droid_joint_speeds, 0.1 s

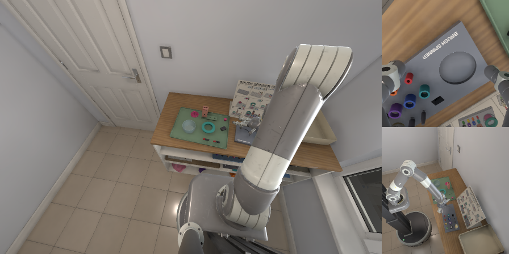R joints 10 32 -17 119 23 36 -105, 508 -174 970, 10 9 -99, 73 67 13, 114, tips 0 -69 176, 30 123 158, 0 68 178, -30 121 160. Torso joints 867. Base. Camera 11 165 1724, 56 7 -83, 13 -99 0

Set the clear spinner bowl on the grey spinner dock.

[-0.62, -0.09, -0.07, 0.11, -0.15, -0.09, 0.72, 0.25, 0.000, 0.000, 0.000, 0.000, 0.000, 0.000, 0.000, 0.000, 0.000, 0.000, 0.000, 0.000, 0.000, 0.000, 0.000, 0.00]
